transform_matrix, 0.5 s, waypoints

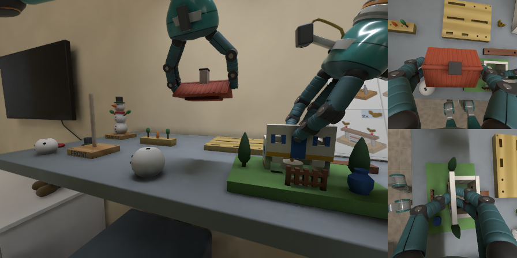R 455 -90 91, 21 44 -88, 98 -14 16, 3, tips 0 -10 145, 12 11 146, -12 9 146. L 511 74 176, 47 -11 -87, -13 -99 5, 102, tips 0 61 146, 12 -58 147, -12 -58 146. Base. Camera 180 20 122, 97 22 -11, 22 -98 0
right matrix: 0.053 0.977 0.208 0.455 0.889 -0.141 0.435 -0.090 0.454 0.161 -0.876 0.091; gripper: 0.003; thumb: 0.000 -0.010 0.145; index: 0.012 0.011 0.146; middle: -0.012 0.009 0.146
left matrix: 0.870 -0.135 0.474 0.511 -0.093 -0.989 -0.112 0.074 0.484 0.053 -0.874 0.176; gripper: 0.102; thumb: 0.000 0.061 0.146; index: 0.012 -0.058 0.147; middle: -0.012 -0.058 0.146
base: 0.000 0.000 0.000

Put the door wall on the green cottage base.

right matrix: 0.053 0.976 0.209 0.456 0.889 -0.141 0.435 -0.090 0.455 0.163 -0.876 0.081; gripper: 0.000; thumb: 0.000 0.014 0.131; index: 0.012 -0.010 0.137; middle: -0.012 -0.010 0.137
left matrix: 0.870 -0.135 0.474 0.511 -0.092 -0.989 -0.112 0.074 0.484 0.054 -0.873 0.177; gripper: 0.087; thumb: 0.000 0.030 0.146; index: 0.012 -0.033 0.147; middle: -0.012 -0.035 0.147
